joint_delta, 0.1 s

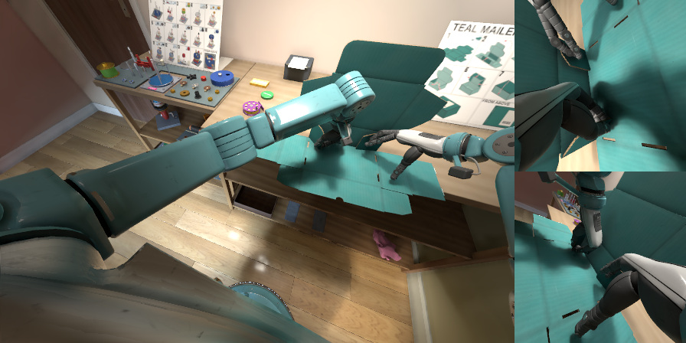R joints 59 30 -26 82 72 -72 -23, 633 -176 842, 2 27 -96, 68 70 21, 96, tips 15 -12 123, 21 105 125, 4 106 125. L joints 82 -8 -56 52 32 -85 -6, 646 -1 817, 1 46 -89, -68 65 33, 0, tips 12 -34 124, 20 -47 124, 5 -47 122. Torso joints 188. Base. Camera 186 29 1231, 54 24 -81, 40 -92 0

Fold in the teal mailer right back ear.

R505496498489500501495500t500500500i501501500m500501500 L496493493472500502493501t505471489i499513493m500504498 T499 B500500500
